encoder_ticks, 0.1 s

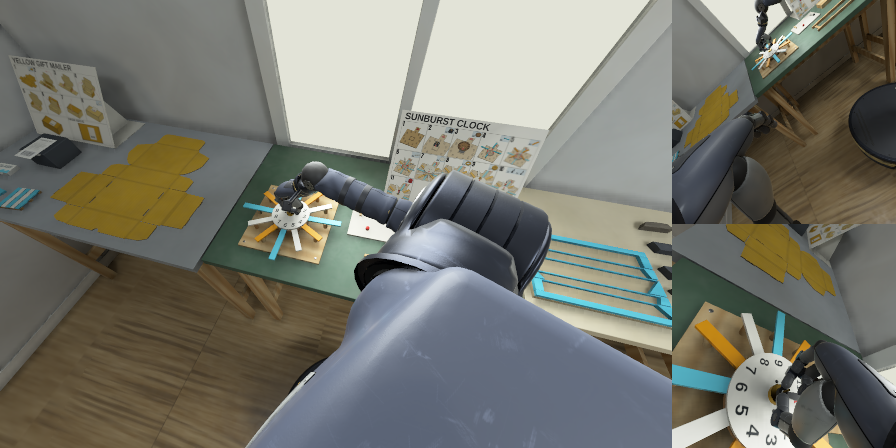R joints 2 38 -4 97 36 -58 3, 511 -376 56, 0 0 -100, 100 8 0, 1, tips 18 34 106, 18 57 108, 7 45 63, -10 43 56, -22 42 51. L joints -46 56 51 122 103 -85 -63, 283 399 232, 0 0 -100, -35 94 0, 96, tips 15 29 113, 21 -122 113, 4 -123 115, -12 -123 111, -29 -118 91. Torso joints 789. Base. Head -54 55. Camera 92 -58 699, 34 -46 -82, -81 -59 0
2070,2484,2002,3151,2463,1392,2086,1,18,34,106,18,57,108,7,45,63,-10,43,56,-22,42,51,1529,2685,2625,3439,3224,1078,1332,96,15,29,113,21,-122,113,4,-123,115,-12,-123,111,-29,-118,91,789,0,0,2048,1436,2674

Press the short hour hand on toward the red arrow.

2070,2482,2001,3148,2463,1394,2085,0,22,59,89,24,34,89,7,45,63,-10,43,56,-21,42,51,1530,2685,2624,3438,3224,1078,1332,96,15,29,113,21,-122,113,4,-123,114,-12,-123,111,-29,-120,90,789,0,0,2048,1437,2673
